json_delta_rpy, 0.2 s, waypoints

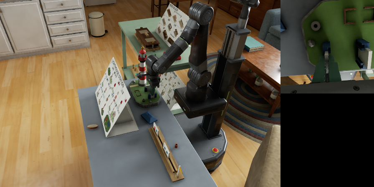R 393 1 817, 0 0 -100, -1 -100 0, 5. Base. Camera 814 1058 1739, -24 -74 -63, -95 31 -1

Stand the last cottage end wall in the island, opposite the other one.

{"arm": {"position": {"x": -0.5, "y": -0.2, "z": -0.6}, "rotation": {"roll": -0.2, "pitch": 0.1, "yaw": -0.7}, "grip": 0.16}, "base": {"forward": 0.0, "left": 0.2, "turn_left": 0.0}}
